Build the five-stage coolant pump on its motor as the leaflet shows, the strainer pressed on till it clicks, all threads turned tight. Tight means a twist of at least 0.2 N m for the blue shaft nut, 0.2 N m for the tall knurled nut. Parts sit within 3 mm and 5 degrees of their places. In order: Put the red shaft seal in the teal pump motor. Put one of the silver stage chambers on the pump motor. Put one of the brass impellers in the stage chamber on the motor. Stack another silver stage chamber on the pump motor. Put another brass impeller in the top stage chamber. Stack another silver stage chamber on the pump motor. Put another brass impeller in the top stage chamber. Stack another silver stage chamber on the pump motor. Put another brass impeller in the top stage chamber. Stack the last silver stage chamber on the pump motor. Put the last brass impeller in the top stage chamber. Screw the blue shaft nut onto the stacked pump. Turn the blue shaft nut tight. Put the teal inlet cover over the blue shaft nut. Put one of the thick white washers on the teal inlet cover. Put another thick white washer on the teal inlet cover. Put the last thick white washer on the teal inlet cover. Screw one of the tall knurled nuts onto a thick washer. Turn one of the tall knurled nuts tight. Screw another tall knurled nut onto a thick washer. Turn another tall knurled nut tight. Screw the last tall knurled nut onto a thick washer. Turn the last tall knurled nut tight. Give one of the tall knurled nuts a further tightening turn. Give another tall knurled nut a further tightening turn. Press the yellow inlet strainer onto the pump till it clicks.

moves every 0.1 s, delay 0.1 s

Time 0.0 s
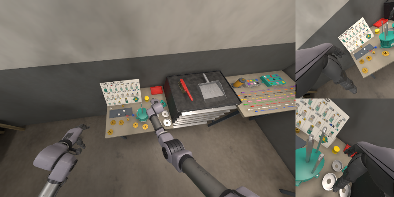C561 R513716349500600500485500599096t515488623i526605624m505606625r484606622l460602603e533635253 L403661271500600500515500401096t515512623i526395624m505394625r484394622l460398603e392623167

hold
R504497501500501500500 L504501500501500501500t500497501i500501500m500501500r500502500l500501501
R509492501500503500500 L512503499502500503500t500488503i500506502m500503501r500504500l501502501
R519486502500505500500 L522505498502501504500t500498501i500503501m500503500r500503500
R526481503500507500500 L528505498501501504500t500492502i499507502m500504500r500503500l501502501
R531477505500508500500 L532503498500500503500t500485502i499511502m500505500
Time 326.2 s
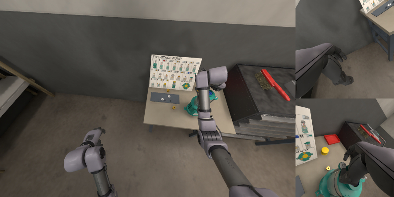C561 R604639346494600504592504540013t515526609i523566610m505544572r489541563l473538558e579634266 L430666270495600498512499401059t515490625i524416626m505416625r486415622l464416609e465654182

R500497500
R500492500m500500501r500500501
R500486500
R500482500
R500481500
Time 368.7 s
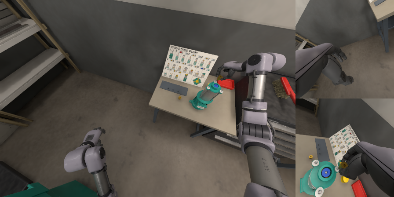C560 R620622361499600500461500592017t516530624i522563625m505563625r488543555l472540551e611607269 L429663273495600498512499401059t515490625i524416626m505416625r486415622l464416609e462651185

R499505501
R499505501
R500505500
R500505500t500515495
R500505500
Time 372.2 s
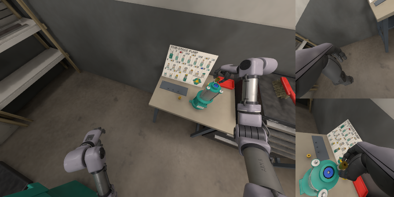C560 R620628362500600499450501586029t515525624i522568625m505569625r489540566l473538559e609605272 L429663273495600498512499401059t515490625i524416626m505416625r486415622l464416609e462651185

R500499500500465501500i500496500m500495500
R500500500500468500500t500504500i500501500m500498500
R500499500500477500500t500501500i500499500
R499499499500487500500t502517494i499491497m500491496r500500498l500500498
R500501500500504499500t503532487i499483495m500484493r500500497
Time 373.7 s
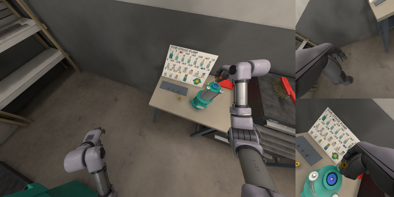C560 R620627362499600501529499596016t515531624i522563625m505562625r488541557l473539552e600619269 L429663273494600498512499401059t515490625i524416626m505416625r486415622l464416609e462651185

R500501502499558500500
R501501502499557499500
R501501501498557499500t503526490m500490496r500501500l500501499
R501500501498557499500t504528489
R501500501499556499500t503524492i499490497m500492497
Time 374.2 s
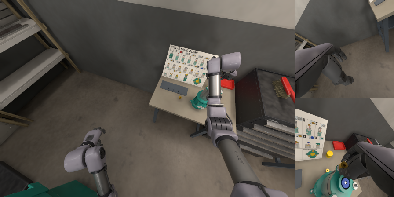C560 R620627362499600501597501525017t514530624i522563625m505561624r488542556l472540551e578611285 L428663273494600498512499401059t515490625i524416626m505416625r486415622l464416609e462651185

R501500501499543499500t502510498i500496499m500496499
R501500500499524499500t501500500i500501500m500500499r500499500l500499501
R501500500499496500500t501500500m500500499
R500501500499470500500t501500499i500502500m500500499
R500501499499453500500m500501500
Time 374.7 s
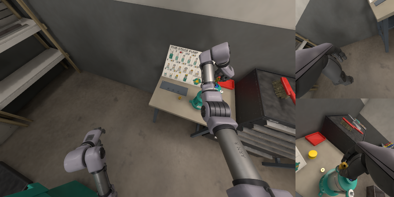C560 R620627362500600501599500486021t513527625i522563625m505563624r488542556l472539551e576606288 L429663273495600498512499401059t515490625i524416626m505416625r486415622l464416609e462651185

R499501499499446500500t501499499i500503500m500502500
R500499500500443500500t501497500i500504500m500504500
R500499500500442500500i500502500
R500499499500442501500
R499499499500442501500r500499504l500499503
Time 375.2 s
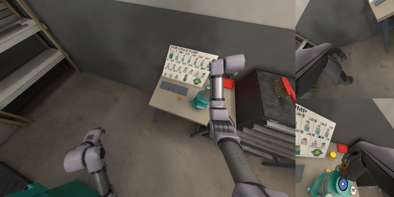C560 R620628362501600500566500575027t515525624i522567625m505566624r488542556l472539551e593620272 L429663273495600498512499401059t515490625i524416626m505416625r486415622l464416609e462651185

R499499500501442501500i500501501m500501501r500499505l500499505
R500499500500441501500m500502501r500499507
R501499499500443502500t500501500r500499506l500499504
R501498500500444502500l500499503
R501498500500447502500t500502500i500496499m500497500r500500503l500499503
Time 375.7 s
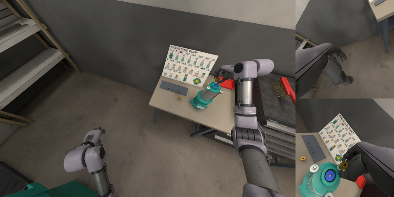C560 R620628361501600499467501595029t515525624i522568626m505568625r489540564l473538558e610609269 L429663273495600498512499401059t515490625i524416626m505416625r486415622l464416609e462651185

R501498501500458502500t500504500i499494499m500495500
R500499500500465501500i500495500m500495500
R500500500500469500500t500503500i500501500m500495500
R500500499500477500500t500503500m500499500
R499499499500488500500
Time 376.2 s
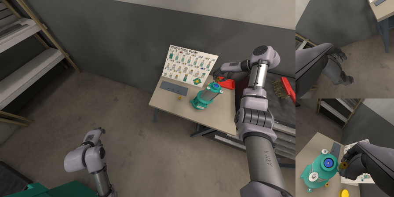C560 R620627362499600500414499551021t515528624i522566625m505563626r489540566l473537560e603589285 L429663273495600498512499401059t515490625i524416626m505416625r486415622l464416609e462651185

R500500499500504499500t501510498i499493499m500495498r500500499l500501499
R501501500500519499500t502524491i499485496m500486494r500500497l500500498
R500501499500527500500t503528488i499484495m500484492l500500497
R500500499500530500500t504532486i499483494m500482492r500500497
R500501500500538500500t505534484i499482493m500481490r500500497l500500498
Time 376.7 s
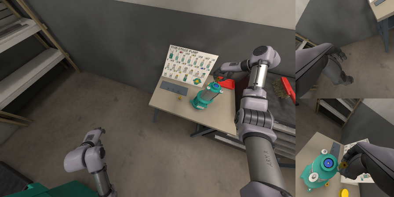C560 R620627362500600500427500569016t515531623i522563625m505563625r489540563l473537557e608602276 L429663273495600498512499401059t515490625i524416626m505416625r486415622l464416609e462651185

R499501500500549500500t505535483i498481493m500480490r500500497l500500498
R499501500500554500500t504533484i499483493m500482491r500500497l500500498
R499501501501556500500t504530486i499484494m500484492r500501497l500500498
R500501501501556500500t504527488i499485495m500485493r500501497l500501498
R500500501500556500500t504526490i499487496m500486494l500501498
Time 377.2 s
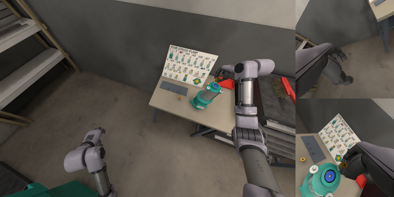C560 R620627362500600500509500600016t514531623i522563625m505562625r488541559l473537554e604617267 L429663273495600498512499401059t515490625i524416626m505416625r486415622l464416609e462651185

R501500501500558500500r500501498l500501498
R501500501500557500500t504525490i499488496m500487494
R501501501499558499500t504524491i499489496m500488495r500501499l500501499
R501501501499556499500t503523491m500489495r500501499
R501500501499557499500t503525491l500501499
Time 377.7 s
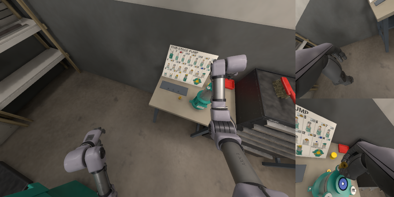C560 R620628362499600501590501543017t515530624i522562625m505561625r488542556l473539552e581615281 L429663273494600498512499401059t515490625i524416626m505416625r486415622l464416609e462651185

R501500501499556499500t504527490m500488495l500501499
R500500500499538499500t504529488i499488496m500487494
R500500500499517499500t505530488
Rt505529488
hold
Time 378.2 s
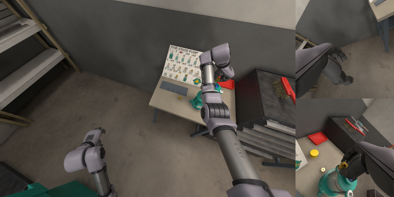C560 R620628362500600501598500480016t514530624i522562625m505562625r488543555l472540551e574601291 L429663273495600498512499401059t515490625i524416626m505416625r486415622l464416609e462651185

Rt505524491i499490497m500488495
R501500500500504500500t502510497i500496499m500495498
R501500500500507500500t499500500i500500499m500501500
R501500501500492500500t499500500i500501500
R500500500500470500500t500500499
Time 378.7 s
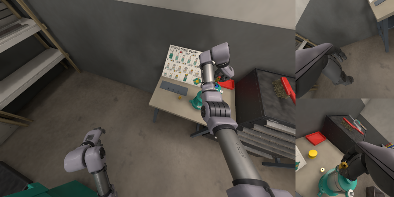C560 R620627362500600500597500476020t513528624i522563624m505563625r488543555l472540551e574601291 L429663273495600498512499401059t515490625i524416626m505416625r486415622l464416609e462651185

R500501499500454500500t501500499i500501500m500500499
R500501499500447500500t500499500i500502500m500502500
R500500499500442500500t500497500i500504500m500504500
R500499499500443500500i500503500
R499499500500443500500t500499500i500501500m500503500r500499502l500499501
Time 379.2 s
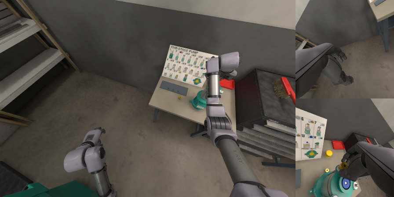C560 R620628362500600500580500559026t514525624i522566625m505566625r488543555l472540551e589619275 L429663273495600498512499401059t515490625i524416626m505416625r486415622l464416609e462651185

R499499500500442501500i500501500r500499505l500499504
R499500499500441501500t500500501i500501501r500497506l501498505
R500499499500441501500t501500501r500498506l501498505
R500499499500441502500i500501500r500499505l500499504
R501499500501442502500r500500504l500500503
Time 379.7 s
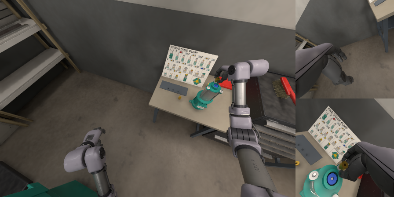C560 R620628362501600499499501600029t514524624i522568625m505568625r489540562l473538556e606615267 L429663273495600498512499401059t515490625i524416626m505416625r486415622l464416609e462651185

R501499500501447502500t500503500i500496500m500497500l500500503
R500498500501457501500t500505500m500496500
R500499500500466501500t500505500i500496500m500496500l500500501
R500500500500469500500t500505500i500496500m500495500
R500499500500476500500t501509498i500495499m500496499l500500499
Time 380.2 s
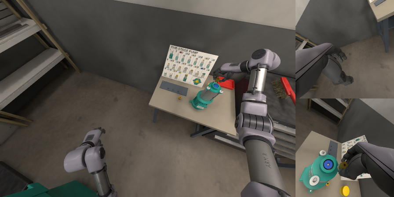C560 R620628361499600500420500560021t515529625i522565626m505565625r489540566l473537560e604593282 L429663273495600498512499401059t515490625i524416626m505416625r486415622l464416609e462651185

R499499499500487500500t502524491i499487495m500490495r500500497l500500498
R500500500500504499500t503532486i499483493m500487493l500500497
R500500500500519499500t503526489i499486495m500490495r500500497
R500500500500527500500t504527489i499485495m500489495r500500497l500500498
R500499500500530500500t504525489i499486495m500490495l500500498
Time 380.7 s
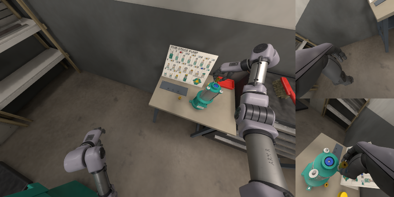C560 R620628361500600500420500560017t514531624i522564625m505563624r489540562l473537557e606598279 L428663273495600498512499401059t515490625i524416626m505416625r486415622l464416609e462651185

R499500500500539500500t505528488i499484494m500488494r500500497l500500498
R499500500500549500500t504523491i499487496m500491496r500501497l500500498
R499500501500555501500t504526490i499486495m500490496l500501498
R499500501501556501500t505529488i499484495m500488495r500501498l500501498
R500500501501556500500t505532486i499482494m500486494r500501498l500501498
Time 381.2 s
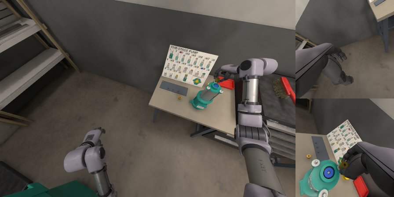C560 R620628362499600499489500599017t515531624i522564625m505563624r488541558l473538554e607615266 L429663273495600498512499401059t515490625i524416626m505416625r486415622l464416609e462651185

R500499502500557499500t505531486m500487494l500501498
R500500502499557499500t505530487i499483494r500501499
R501500502499557500500t505529487i499484494m500489495r500501499l500501499
R501500502499556500500t504528488i499485494l500501499
R501499501499557499500i499486495m500491496
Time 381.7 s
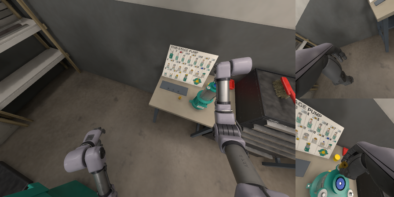C560 R620628362498600501579501561016t515531624i522563625m505561624r488542556l472540551e585618278 L429663273494600498512499401059t515490625i524416626m505416625r486415622l464416609e462651185

R501499501498558499500
R501499501498556499500t504525491i499488496m500492497
R501499501499543499500t502511497i500495499m500497499
R501499500499522499500t501500500i500501500m500499500
R501499500499495500500t501500500m500500499
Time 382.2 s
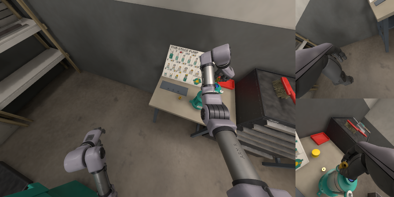C560 R620628362500600501597500477018t513529624i522563625m505562624r488543556l472540551e574600292 L429663273494600498512499401059t515490625i524416626m505416625r486415622l464416609e462651185

R500500500499470500500t501500500i500501500m500501500
R500501499499454500500i500501500
R500500499500447500500t500499499i500503500m500502500
R500499500500444500500t500497499i500504500m500504500
R500499500500443500500i500502500
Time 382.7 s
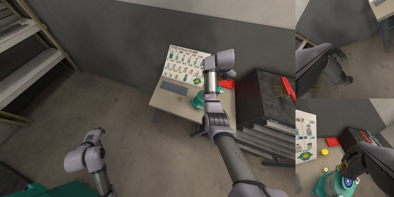C560 R620628362500600500591500541024t514526624i522566625m505564624r488543556l472540551e584617279 L429663273495600498512499401059t515490625i524416626m505416625r486415622l464416609e462651185

R499499500500442501500m500501500
R499499499500442501500i500501500m500501500r500498505l500499504
R500499499501442501500t501500501m500501501r500497506
R500499499501443502500r500498507l500499504
R500499500500443502500m500501501r500500505l500499504
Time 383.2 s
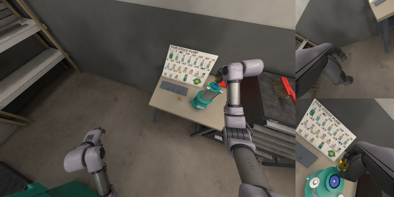C560 R620628362501600500509500600028t515524624i522568625m505568625r489540561l473539554e607615266 L429663273495600498512499401059t515490625i524416626m505416625r486415622l464416609e462651185

R501499500500443501500r500500504l500499504
R501498500500448502500t500503500i500498500m500497500l500499504
R501499500500458502500t500505500i500496500m500495500
R500499500500466501500t500505500m500495500r500500501
R500500500500469500500t500504500i500501500m500496500
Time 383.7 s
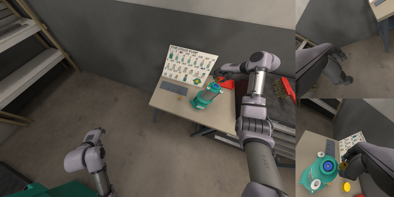C560 R620628362500600500427500568022t515528624i522566625m505565626r489540566l473538560e606598279 L429663273495600498512499401059t515490625i524416626m505416625r486415622l464416609e462651185

R500499499500477500500t500501500i500499500m500498500
R499499499500488500500t501516495i499491498m500491496r500500498l500500498
R500501499500504499500t503532487i499483495m500484492r500500497
R500501500500518499500t505538481i498481493m500480489r500500497l500500497
R500500500500526500500t505533484i499484494m500483491r500500497
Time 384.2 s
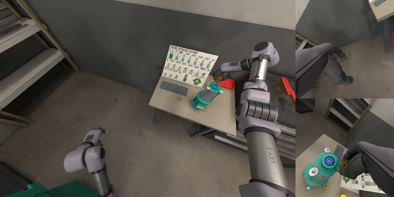C560 R620628362500600500415500552016t514532624i522564625m505563625r489540564l473538558e604594282 L429663273495600498512499401059t515490625i524416626m505416625r486415622l464416609e462651185

R499500500500529500500t505535483i499483494m500482491r500500497l500500498
R499500500500537500500t505530486i499485494m500484492r500500497l500500498
R499501500500547500500t504524490i499488496m500487494r500500497l500500498
R499501501500554500500r500501497l500500498
R499500501500557501500t504526489m500486494r500501497l500501498
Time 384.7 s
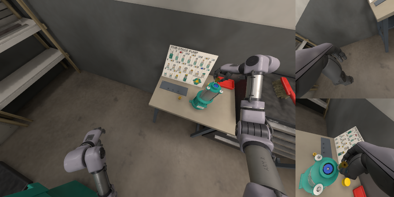C560 R620628362500600499467501594016t515532624i522564625m505563625r489540559l473538554e609612267 L429663273495600498512499401059t515490625i524416626m505416625r486415622l464416609e462651185

R500500501501557500500m500487494l500501498
R500500502500556500500r500501499l500501498
R500500502500557500500
R501500502499558499500t504527489r500502499l500501499
R501500502499557499500
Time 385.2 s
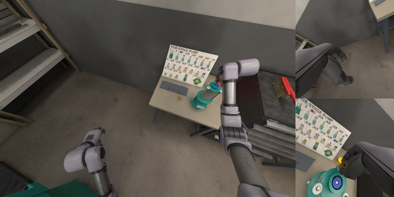C560 R620628362499600501564500577016t515531624i522563625m505562625r488542557l473539552e590620274 L429663273494600498512499401059t515490625i524416626m505416625r486415622l464416609e462651186

R501500502499557499500
R501500501499556499500
R501500501499557500500
R501500501499540499500
R501500500498518499500
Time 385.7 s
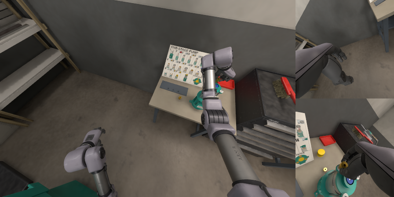C560 R620628362499600502599501488016t514531624i522563624m505562625r488543556l472540551e575603290 L429663273494600498512499401059t515490625i524416626m505416625r486415622l464416609e462651185

hold
hold
R501500500500500500500
hold
hold
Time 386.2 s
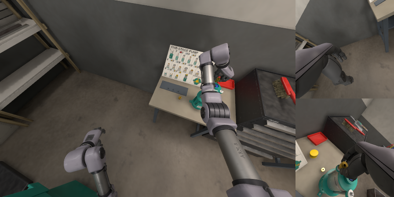C560 R620628362500600501598500479016t514531624i522563624m505562625r488543556l472540551e574602291 L429663273495600498512499401059t515490625i524416626m505416625r486415622l464416609e462651185

hold
hold
R501500500499504500500t503514495i500494498m500493497
R501500500499505500500t500501500i500499500m500499500
R501500501499488501500t500499500i500501500m500501500
R500500501499466501500
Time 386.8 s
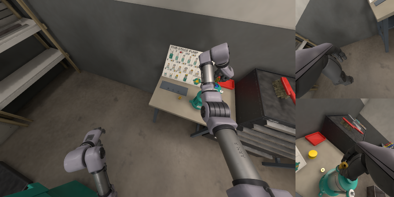C560 R620628363500600501598500482020t513528624i522563625m505564625r488543556l472540551e574603290 L429663273495600498512499401059t515490625i524416626m505416625r486415622l464416609e462651185

R500501499499452500500t501501500i500502500m500500499
R499501499499445500500t500501500i500502500m500501500
R500500498499442500500t499498499i500504500m500504500
R500499499500442500500t499498499i500502500m500504500
R500499500500442500500
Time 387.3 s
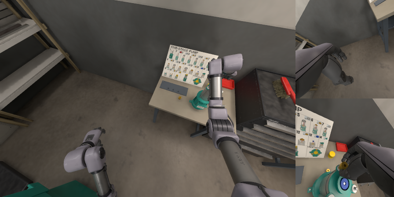C560 R620628362500600500571500571026t514526624i522567625m505567625r488543556l472540551e590619274 L429663273495600498512499401059t515490625i524416626m505416625r486415622l464416609e462651185

R499500500500442500500i500499500
R500500499500441501500t501499500i500500501r500499503l500499502
R500499499500442501500t501499501i500501501r500498506l500499504
R501499499500443501500r500497507l500498505
R501499500500443502500t501499501i500499500r500498507l500499506
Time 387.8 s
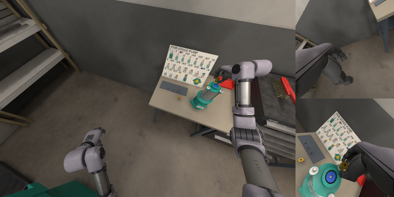C560 R620628362501600499485501599028t514525624i522567625m505568625r488541560l473539554e607615267 L429663273495600498512499401059t515490625i524416626m505416625r486415622l464416609e462651185

R501498500500448502500t501503501i500496500m500497501
R500498500501459501500t501505500i499495500m500496501
R500499500500467501500t500506500i500499500m500495500
R500500500500470500500t500503499i500498499m500499499
R500499500500478500500t501516495i499491497m500493497r500500499l500500499
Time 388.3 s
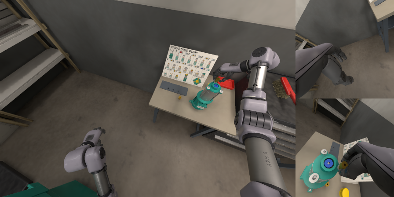C560 R620628362500600500416500554021t515529625i522565626m505564625r489540566l473538559e604592283 L429663273495600498512499401059t515490625i524416626m505416625r486415622l464416609e462651185

R499499500500489500500t503529489i499484495m500487494r500500497l500500497
R500500500500506500500t504538482i498479492m500483492
R500500500500520499500t505538481i498479492m500484492r500500497l500500498
R500500500500526499500t505537482r500500497l500500498
R500500500500528500500t506535484i498481493m500486493l500500498
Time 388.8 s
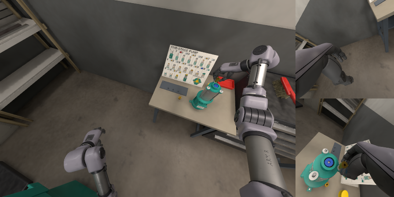C560 R620628362500600500421500561016t514531624i522563625m505562624r489540562l473538556e604595281 L429663273495600498512499401059t515490625i524416626m505416625r486415622l464416609e462651185

R499500500500538500500t505531486i499482493m500487494r500500497l500500498
R499500500500548500500t504524491i499487496m500491496l500501498
R499500501500555501500t503517494i499491497m500494497r500501497l500501498
R499500501501556501500i499490497l500501498
R499500502501556500500t503518494i499489496r500501498l500501498
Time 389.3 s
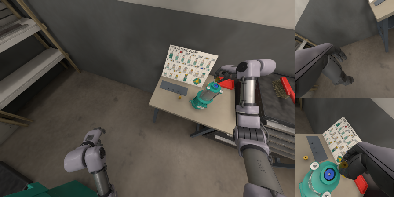C560 R620628362499600500500500600017t514530624i522563625m505562624r488541557l473539552e607615266 L429663273495600498512499401059t515490625i524416626m505416625r486415622l464416609e462651185

R500500502500556500500t504523492i499487496m500491497r500501499
R500500502499558500500t505529488i499484494m500489495r500501499l500501499
R500500501499557499500t505533486i499483494m500488495r500502499
R500500501499558499500
R500500502499557499500t505532486
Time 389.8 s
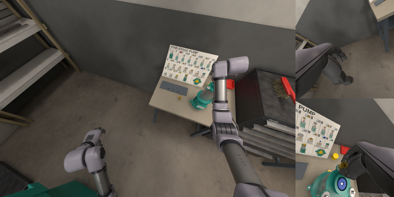C560 R620628362499600501585500552016t514530624i522562625m505561624r488543556l472540551e585618278 L428663273494600498512499401059t515490625i524416626m505416625r486415622l464416609e462651185

R501500502499557500500t505531487i499485494m500490495
R501500501499555500500t505526490i499488496m500492496
R500499501498542499500t502511497i500495499m500496499
R500499501498523499500t501500500i500501500m500500501
R500500500499495500500t501500500m500501500
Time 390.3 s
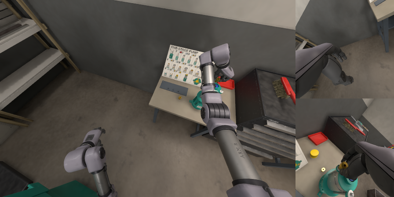C560 R620628362500600501597500475019t513528624i522562625m505562625r488543555l472540551e574600292 L429663273495600498512499401059t515490625i524416626m505416625r486415622l464416609e462651185

R500500500499469500500t501500500i500501500
R500501499499453500500i500501500m500500499
R499500500500447500500t500499500i500502500m500502500
R499499500500444500500t500496499i500504500m500504500
R499499500500442500500
